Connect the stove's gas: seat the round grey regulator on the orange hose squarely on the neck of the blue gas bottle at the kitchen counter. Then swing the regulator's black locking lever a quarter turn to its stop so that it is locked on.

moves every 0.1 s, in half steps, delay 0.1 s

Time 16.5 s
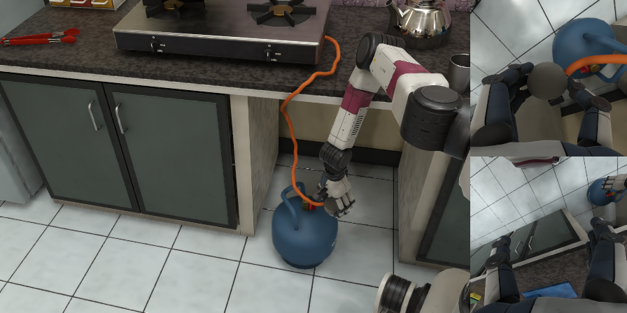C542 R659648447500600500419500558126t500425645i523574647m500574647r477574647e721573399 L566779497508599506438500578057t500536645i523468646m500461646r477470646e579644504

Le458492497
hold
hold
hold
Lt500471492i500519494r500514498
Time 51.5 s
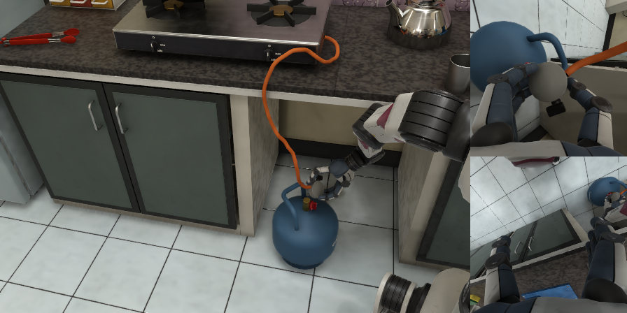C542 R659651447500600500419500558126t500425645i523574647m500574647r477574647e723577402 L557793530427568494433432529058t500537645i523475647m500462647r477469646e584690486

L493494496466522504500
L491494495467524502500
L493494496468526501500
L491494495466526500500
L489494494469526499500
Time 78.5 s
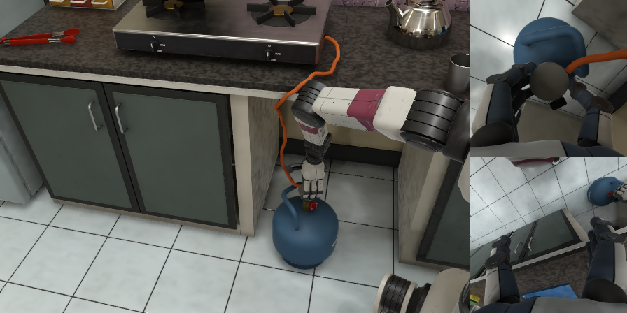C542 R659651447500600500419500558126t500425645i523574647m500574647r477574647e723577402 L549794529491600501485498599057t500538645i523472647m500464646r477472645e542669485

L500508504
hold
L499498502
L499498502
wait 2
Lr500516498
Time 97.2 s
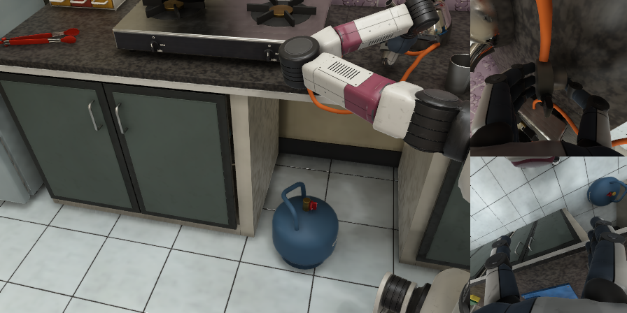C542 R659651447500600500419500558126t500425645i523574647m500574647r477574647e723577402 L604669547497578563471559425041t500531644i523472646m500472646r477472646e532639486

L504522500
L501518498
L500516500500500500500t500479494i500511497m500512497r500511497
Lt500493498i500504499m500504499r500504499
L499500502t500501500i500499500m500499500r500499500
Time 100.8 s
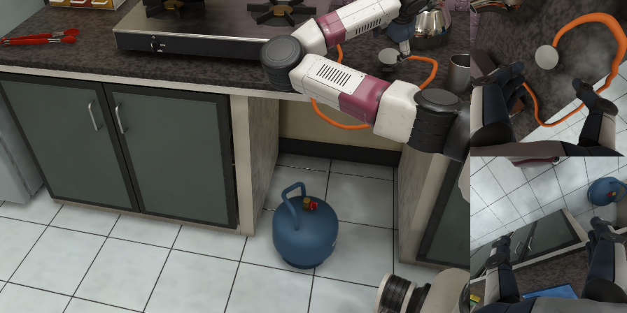C542 R659651447500600500419500558126t500425645i523574647m500574647r477574647e723577402 L600653531512583554535548419079t500549645i523453646m500453647r477452646e522633476

L514526537473478494500
L514530537473478494500
L514536537477480496500
L510536531483486498500
L508534523488490498500
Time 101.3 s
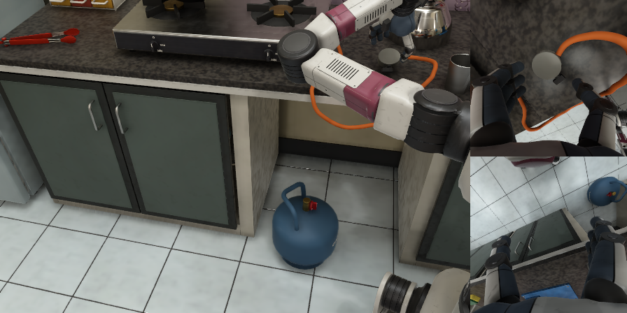C542 R659651447500600500419500558126t500425645i523574647m500574647r477574647e723577402 L604663541507594533553524419079t500549645i523453646m500453647r477452646e534636488

L506534519494494499500
L505536516498496499500
L503530511
L502522505
L501510503
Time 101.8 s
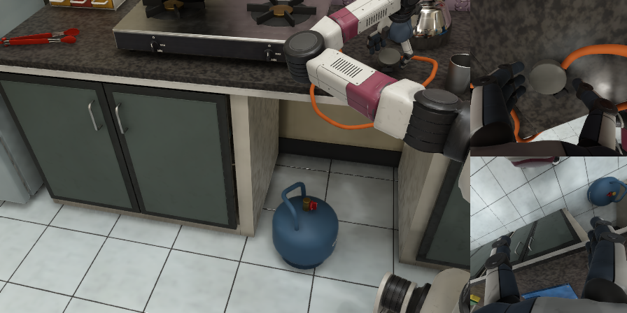C542 R659651447500600500419500558126t500425645i523574647m500574647r477574647e723577402 L605671545507596529557520420079t500549645i523453646m500453647r477452646e535637489

hold
hold
L499502502t500498500i500505500m500504500r500505500
Lt500497500m500505500e502508501
Lt500497500i500505500m500505500r500505500
Lt500496500i500505500m500505500r500505500
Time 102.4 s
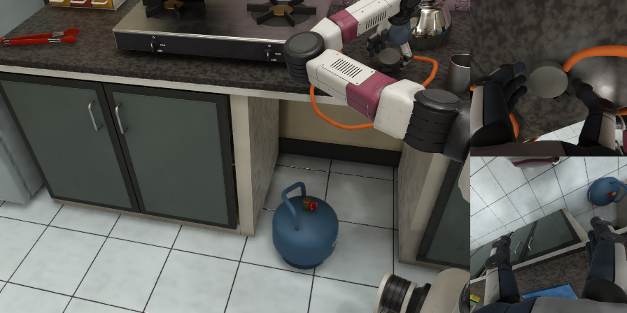C542 R659651447500600500419500558126t500425645i523574647m500574647r477574647e723577402 L605672545507595529557520420074t500548645i523457646m500456646r477456646e535638489

Li500505500m500505500r500505500
Lt500497500i500505500m500505500r500505500
Lt500495500i500505500m500505500r500505500
Lt500495500i500505500m500505500r500505500
Lt500495500i500505500m500505500r500505500
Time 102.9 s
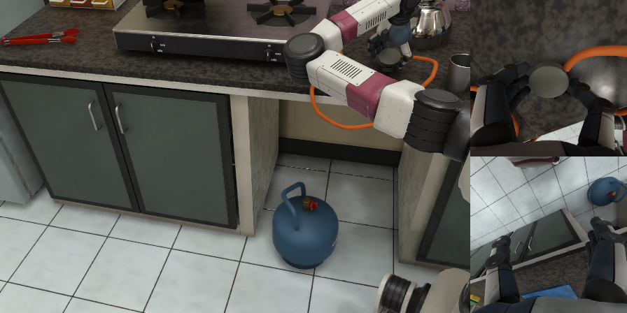C542 R659651447500600500419500558126t500425645i523574647m500574647r477574647e723577402 L605672545507595529557520420065t500544645i523463646m500462647r477462646e535638489

Lt500495500i500505500m500505500r500505500
Lt500500501i500505500m500499500r500505500
Li500505500r500505500
Lt500501500i500505500r500505500
Li500501500r500505500
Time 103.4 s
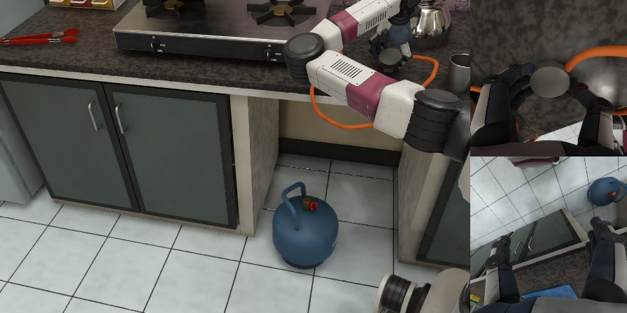C542 R659651447500600500419500558126t500425645i523574647m500574647r477574647e723577402 L605672545507595529557520420062t500542645i523470647m500463647r477470647e535638489

Li500499500r500505500
Lr500505500
Lr500505500
Lt500494500i500503500m500503500r500502500
Lt500482497i500509498m500509499r500507498
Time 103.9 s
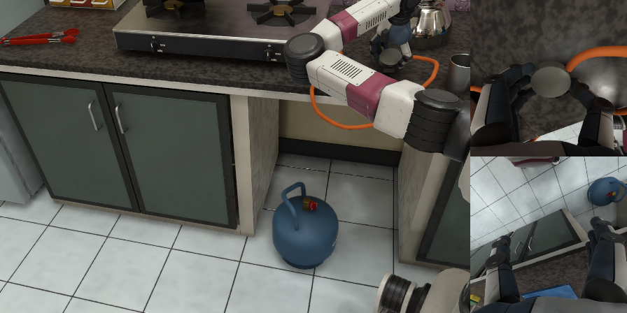C542 R659651447500600500419500558126t500425645i523574647m500574647r477574647e723577402 L605672545507595529557520420063t500543645i523469647m500463647r477475647e535638489

Lt500471494i500514497m500514498r500512496
Lt500470492i500515496m500515497r500515495
Lt500469492i500517496m500517497r500517495
hold
Li500517496
hold
L500498500500502500500
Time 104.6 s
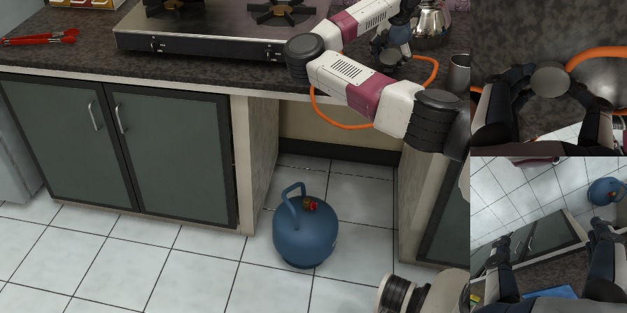C542 R659651447500600500419500558126t500425645i523574647m500574647r477574647e723577402 L605672545507595529557520420056t500540645i523471646m500465647r477475647e535638489

L498492499500504500500
L496480498497508501500
L494462494496518503500
L492450489495526504500
L488444484495530504500
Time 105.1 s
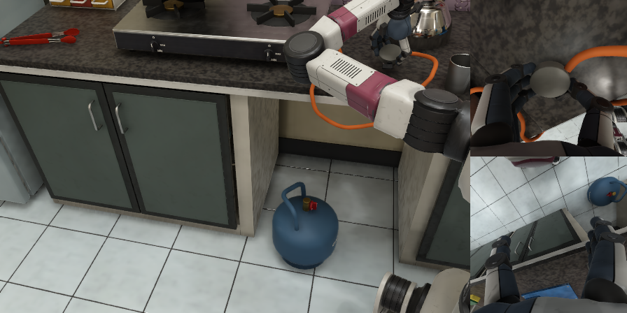C542 R659651447500600500419500558126t500425645i523574647m500574647r477574647e723577402 L604667545508596527549519415056t500540645i523471647m500465647r477475647e536637489

L487446479495534504500
L483458472493536505500
L482470467493536505500
L480480462493534505500
L478490456494534506500
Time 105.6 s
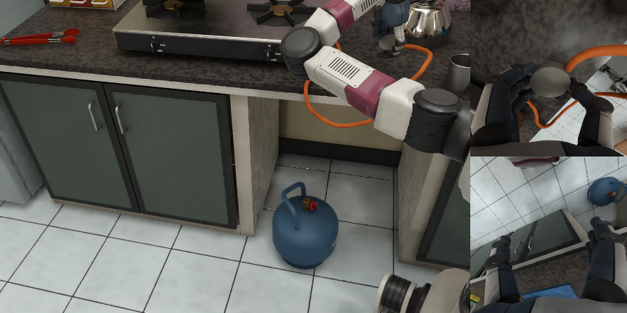C542 R659651447500600500419500558126t500425645i523574647m500574647r477574647e723577402 L600656537512598519519516403056t500540645i523471647m500465647r477475647e534634488

L476502453494536506500
L473510449493536505500
L474514447493536505500
L474516447493536505500
L473516446492536507500
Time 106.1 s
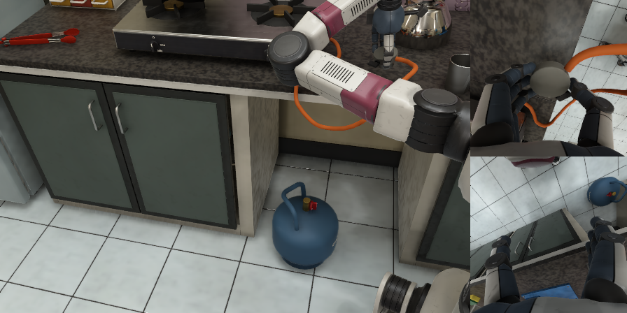C542 R659651447500600500419500558126t500425645i523574647m500574647r477574647e723577402 L594658524512599510486512402056t500540645i523471647m500465647r477475647e526633481

L474518444492536507500
L474518444493536505500
L474518444493536505500
L473516446493536505500
L474516447493536508500
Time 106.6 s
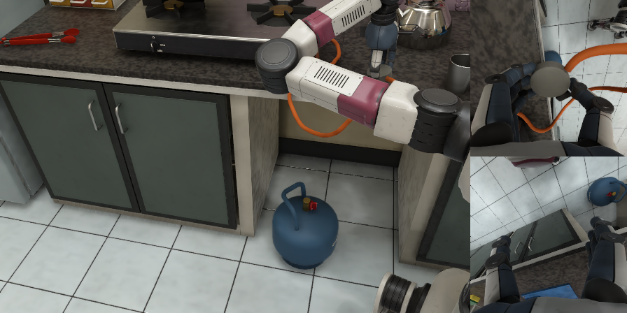C542 R659651447500600500419500558126t500425645i523574647m500574647r477574647e723577402 L587663509509600501455505411056t500540645i523471647m500465647r477475647e518632471

L476516448494534506500
L479516452493532505500
L483512465494524503500
L488508480496516503500
L494502490
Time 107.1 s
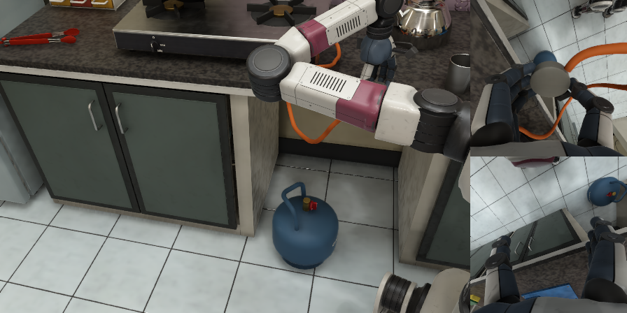C542 R659651447500600500419500558126t500425645i523574647m500574647r477574647e723577402 L581667497505600495434499425056t500540645i523471647m500465647r477475647e512632463

L497500496499504502500
hold
hold
L497508501501506503500
L496520500501514503500
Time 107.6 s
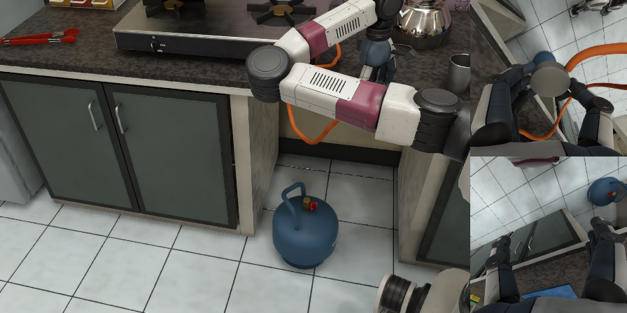C542 R659651447500600500419500558126t500425645i523574647m500574647r477574647e723577402 L581667496504600494432498427056t500540645i523471647m500465647r477475647e512632462

L492538498500524504500
L489552496498532508500
L487560495500536509500e498492495
L484564496500538509500
L482566495500540509500
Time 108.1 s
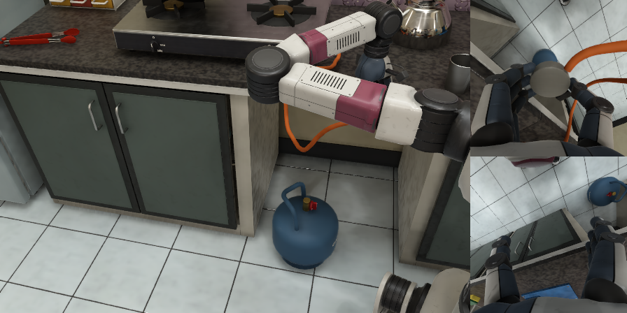C542 R659651447500600500419500558126t500425645i523574647m500574647r477574647e723577402 L578680495497600493417494445056t500540645i523471647m500465647r477475647e511631460

L484566496500540509500
L486566497500540509500
L486566497501540507500
L485566499499542506500
L482568499499542506500
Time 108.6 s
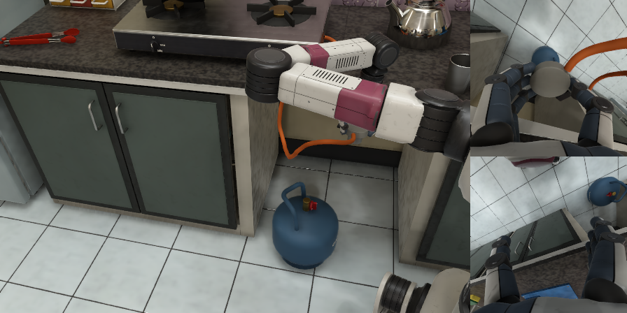C542 R659651447500600500419500558126t500425645i523574647m500574647r477574647e723577402 L574699494488599496404487477056t500540645i523471647m500465647r477475647e511631460

L481568501500542504500
L480568503500542504500
L479570505501542503500
L480570507499542502500
L477570508499542502500
